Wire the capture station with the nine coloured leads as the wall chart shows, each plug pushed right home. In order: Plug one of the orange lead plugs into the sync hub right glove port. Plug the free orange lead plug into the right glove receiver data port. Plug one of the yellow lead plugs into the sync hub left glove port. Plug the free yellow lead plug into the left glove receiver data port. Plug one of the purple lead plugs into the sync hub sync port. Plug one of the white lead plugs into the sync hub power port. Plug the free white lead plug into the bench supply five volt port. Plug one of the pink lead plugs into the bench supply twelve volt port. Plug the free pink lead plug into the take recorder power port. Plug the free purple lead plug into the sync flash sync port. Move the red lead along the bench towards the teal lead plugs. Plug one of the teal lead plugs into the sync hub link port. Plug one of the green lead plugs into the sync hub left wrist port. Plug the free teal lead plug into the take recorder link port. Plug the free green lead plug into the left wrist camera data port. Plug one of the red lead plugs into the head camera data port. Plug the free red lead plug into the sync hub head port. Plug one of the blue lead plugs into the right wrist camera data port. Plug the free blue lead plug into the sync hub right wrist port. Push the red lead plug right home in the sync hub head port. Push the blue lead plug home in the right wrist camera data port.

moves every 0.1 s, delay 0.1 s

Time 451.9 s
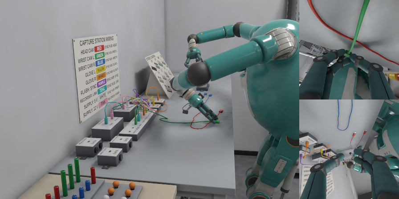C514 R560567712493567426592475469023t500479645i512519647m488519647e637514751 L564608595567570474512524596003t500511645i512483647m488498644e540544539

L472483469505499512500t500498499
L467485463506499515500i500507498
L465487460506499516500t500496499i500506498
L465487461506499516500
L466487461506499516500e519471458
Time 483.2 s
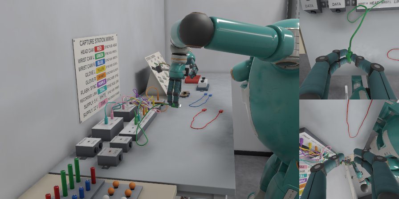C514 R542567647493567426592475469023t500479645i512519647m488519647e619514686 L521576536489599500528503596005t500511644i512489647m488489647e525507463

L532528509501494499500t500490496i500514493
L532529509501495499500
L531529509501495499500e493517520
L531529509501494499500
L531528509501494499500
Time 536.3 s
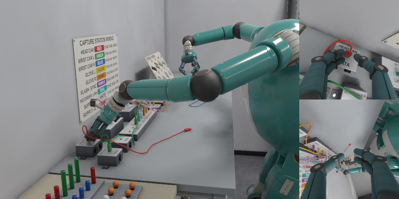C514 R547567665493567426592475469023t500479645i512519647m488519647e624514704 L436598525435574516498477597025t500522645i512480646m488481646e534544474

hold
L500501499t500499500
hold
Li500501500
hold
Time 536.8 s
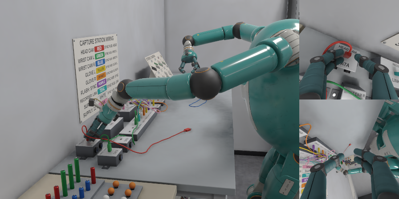C514 R547567665493567426592475469023t500479645i512519647m488519647e624514704 L435598525435574517498476597025t500521645i512480646m488479646e534543474

hold
L501502500
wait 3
L499501500
L498500500
hold
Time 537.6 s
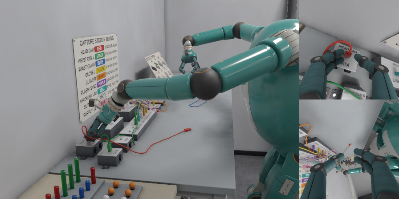C514 R547567665493567426592475469023t500479645i512519647m488519647e624514704 L435598524435574517498476597025t500521645i512480646m488479646e534543474

hold
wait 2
Lt500495500i500505500m500504500
hold
Lt500495500i500505500m500504500
Lt500495500i500505500m500505500
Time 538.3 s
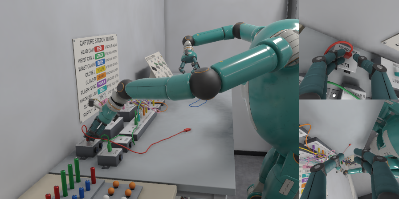C514 R547567665493567426592475469023t500479645i512519647m488519647e624514704 L435598525435574517498476597016t500517645i512484646m488483646e534543474

Lt500495500i500505500
Lt500501500i500501500m500505500
Lt500491497i500507498m500507498
Lt500478489i500518492m500516493
Lt500469482i500525488m500522489
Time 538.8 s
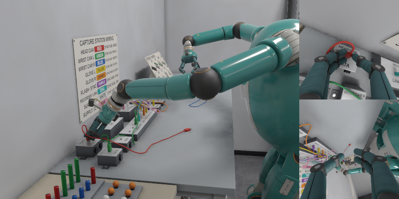C514 R547567665493567426592475469023t500479645i512519647m488519647e624514704 L435598525435574517498476597007t500512645i512486647m488491645e534543474

Lt500476487i500522490m500515493
Lt500476486i500524489
Lt500474484i500528487m500506497
Lt500471482i500531485m500509495
Lt500471481i500532484m500510495
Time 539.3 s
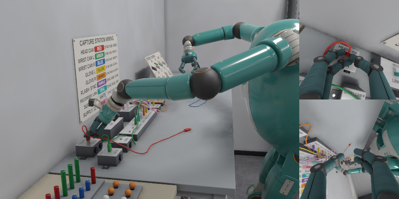C514 R547567665493567426592475469023t500479645i512519647m488519647e624514704 L435598525435574517498476597000t500508643i512483648m488503640e534543474

Li500533484
Lt500471481
L500502500
L501503501
L501505501
L501507501
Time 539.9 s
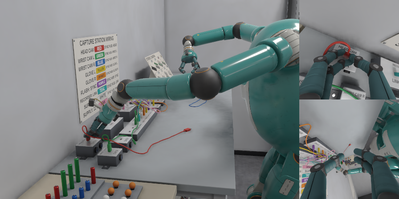C514 R547567665493567426592475469023t500479645i512519647m488519647e624514704 L435598525435574517498476597000t500508643i512483648m488503640e534544474

L501510501
L501512500
L501515500
L501517500
L501519499
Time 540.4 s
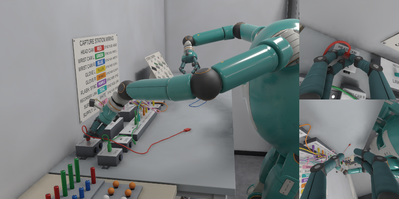C514 R547567665493567426592475469023t500479645i512519647m488519647e624514704 L435600525434573517498476597000t500507643i512483648m488503640e534545475

L499508499
hold
hold
Li500534483m500509494
L500504499t500476485i500531486m500506497
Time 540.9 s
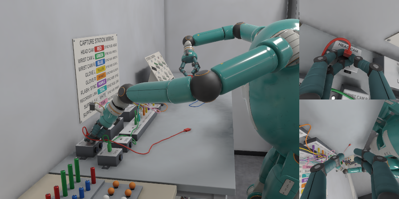C514 R547567665493567426592475469023t500479645i512519647m488519647e624514704 L436602525434573517498476597000t500507643i512483648m488503640e534546475

L500502499t500491495i500517493m500494502
L499500499t500509501i500502497m500480506
L499498498t500514502i500497498m500478506
L499495498t500515503m500482505
L499494497i500496500m500485504
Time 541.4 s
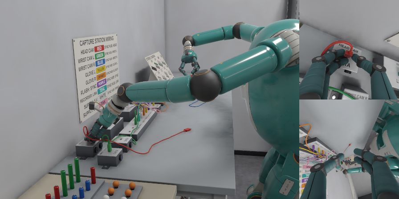C514 R547567665493567426592475469023t500479645i512519647m488519647e624514704 L435601524435574517498476597019t500519645i512481646m488486645e534545475

L499494498t500503501i500498500m500488503
L500495499t500499500m500493501
Lm500500499
Li500501500m500503499
hold
Lm500502500
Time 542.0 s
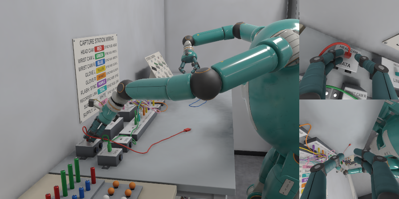C514 R547567665493567426592475469023t500479645i512519647m488519647e624514704 L435598524435574517498476597026t500522646i512480646m488479646e534544474

Lt500495500i500503500m500504500
Li500504500m500504500
Lt500494500i500504500m500505500
Lt500494500i500504500m500505500
L500500500t500494500i500504500m500505500
Lt500494500i500504500m500505500
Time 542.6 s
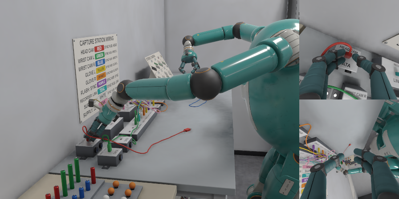C514 R547567665493567426592475469023t500479645i512519647m488519647e624514704 L435599524435574517498476597013t500514646i512484646m488485646e534544474

Lt500500499i500499500m500505500
Lt500501499m500505500
Lm500505500
Lm500506500
Li500501500m500506500
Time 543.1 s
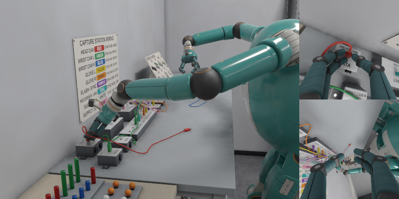C514 R547567665493567426592475469023t500479645i512519647m488519647e624514704 L435598524435574517498476597010t500515646i512483647m488491647e534543474

Lm500506500
Lm500506499
Lt500493497i500505498m500506497
Lt500480491i500516494m500515492
Lt500469482i500525488m500523486
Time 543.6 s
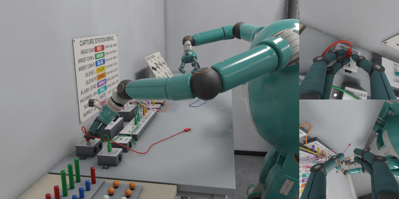C514 R547567665493567426592475469023t500479645i512519647m488519647e624514704 L435598524435574517498476597004t500513645i512484646m488498646e534543474

Lt500475485i500523490m500516490
Lt500475486m500513492
Lt500473483i500526488m500514491
Lt500470480i500529486m500517489
hold
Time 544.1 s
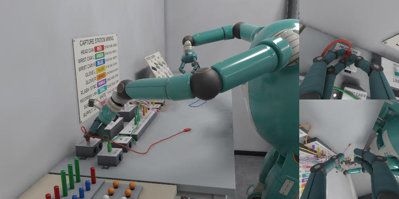C514 R547567665493567426592475469023t500479645i512519647m488519647e624514704 L435598524435574517498476597000t500509643i512484647m488506642e534544474

Lm500516489
L500501499
L501501500
L502501501
L503501502
hold
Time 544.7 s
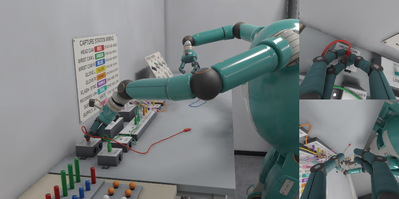C514 R547567665493567426592475469023t500479645i512519647m488519647e624514704 L436598524435574517498476597000t500509643i512484647m488506642e535544474

Lt500475485i500525488m500512492
Lt500477486i500524489m500511493
Lt500474483i500527487m500513491
Lt500471481i500529486m500516489
L501501501
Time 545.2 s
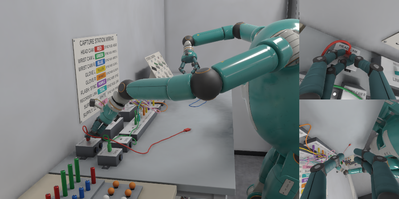C514 R547567665493567426592475469023t500479645i512519647m488519647e624514704 L436599524435574517498476597000t500509643i512483647m488506642e535544474

L501501502
L501501502
L501501503
hold
hold
